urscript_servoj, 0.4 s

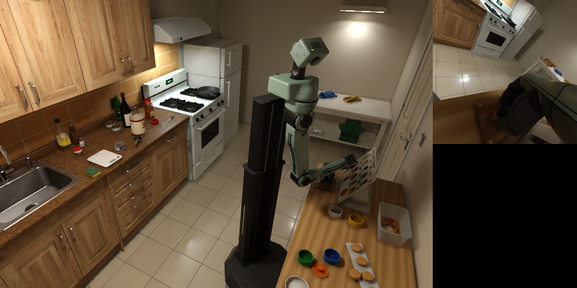R joints -79 8 95 37 -95 -77, 43 450 949, 0 1 -100, -95 32 0, 33, tips 20 29 149, 31 81 150, 8 82 150, -14 48 79. Torso joints 821. Base. Camera 883 -957 2085, -73 44 -52, 51 86 1
servoj([-1.3744, 0.1396, 1.6577, 0.6439, -1.6667, -1.3406])
rq_move(181)
set_thumb([0.020, 0.029, 0.149])
set_index([0.031, 0.081, 0.150])
set_middle([0.008, 0.082, 0.150])
set_ring([-0.014, 0.048, 0.079])
set_torso([0.821])
set_base([0.000, 0.000, 0.0000])

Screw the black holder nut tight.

servoj([-1.4118, 0.3043, 1.4362, 0.6406, -1.9291, -1.7756])
rq_move(236)
set_thumb([0.019, 0.035, 0.149])
set_index([0.031, 0.072, 0.150])
set_middle([0.008, 0.073, 0.150])
set_ring([-0.013, 0.048, 0.080])
set_base([0.000, 0.000, -0.0002])
